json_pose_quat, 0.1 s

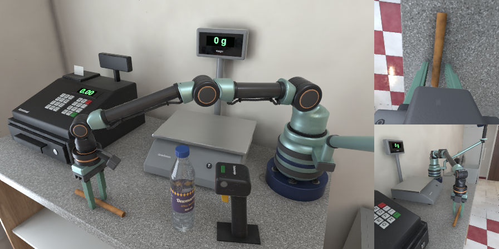R 549 225 14, 0 0 -100, -28 -96 0, 30. Camera 182 692 530, 20 -87 -46, -97 -23 0
{"arm": {"position": [0.549, 0.225, 0.014], "rotation": [0.001, -0.990, 0.140, -0.002], "gripper": 0.030}}

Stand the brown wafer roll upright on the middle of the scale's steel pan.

{"arm": {"gripper": 0.016}}
